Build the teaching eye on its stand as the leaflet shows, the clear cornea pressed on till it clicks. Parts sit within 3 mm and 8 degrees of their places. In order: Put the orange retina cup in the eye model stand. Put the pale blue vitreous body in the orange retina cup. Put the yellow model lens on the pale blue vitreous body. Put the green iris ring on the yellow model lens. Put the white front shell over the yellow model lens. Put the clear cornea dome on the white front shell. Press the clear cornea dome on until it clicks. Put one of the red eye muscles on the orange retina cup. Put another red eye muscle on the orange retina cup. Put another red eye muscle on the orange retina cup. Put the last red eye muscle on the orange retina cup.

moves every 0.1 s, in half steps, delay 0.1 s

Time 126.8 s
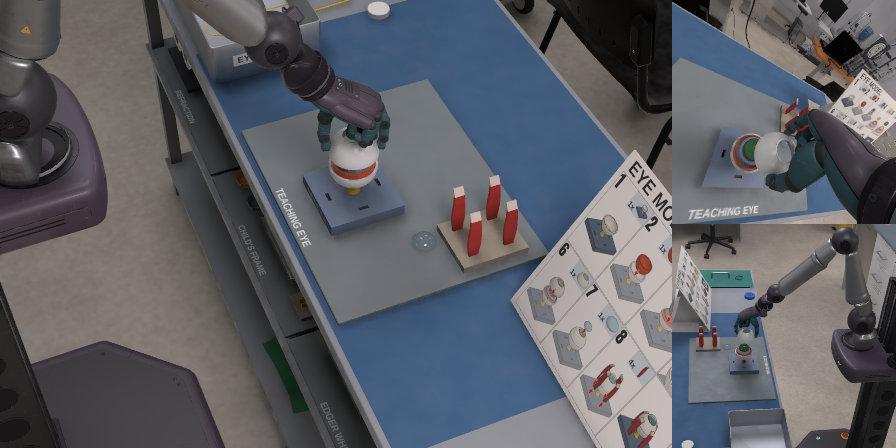C548 R507782548499600500600501504045t515505624i515585626m506545563r490543556l478542551e420665538

R497522517
hold
hold
hold
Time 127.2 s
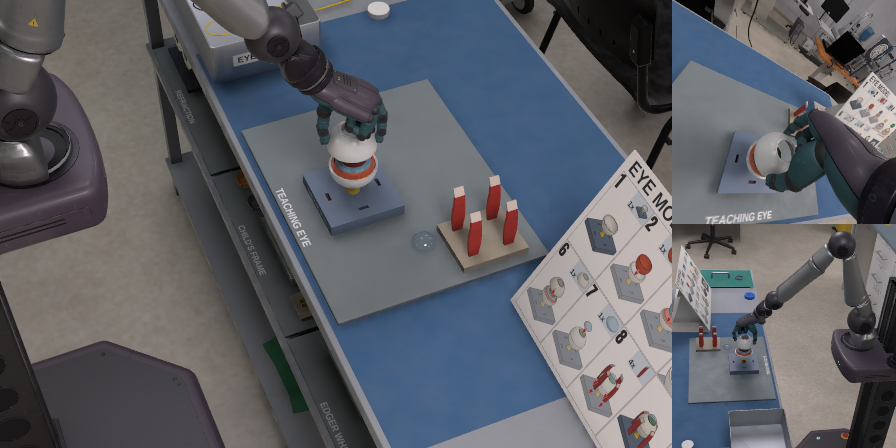C548 R506786553500600499600501504045t515505625i515585626m506545562r490543556l478542551e422667544

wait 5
R501512497502502499500
R503524497
R502536495
R503536497
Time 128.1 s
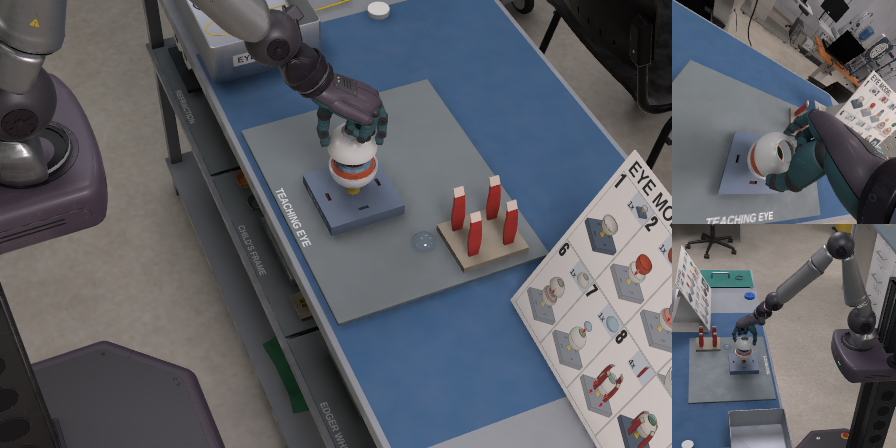C548 R506788553500600500600500504045t515505625i515585626m506545562r490543556l478542551e423667545

R499532498
R499526498
R497520499
R497516499
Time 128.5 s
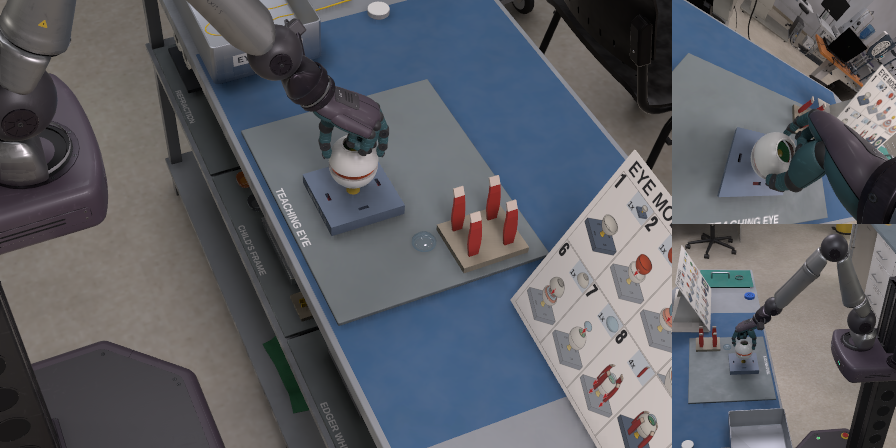C548 R507793553500600500600500504045t515505625i515585626m506545562r490543556l478542551e428670547

hold
R499504498
hold
hold
Rt501507500i501493500
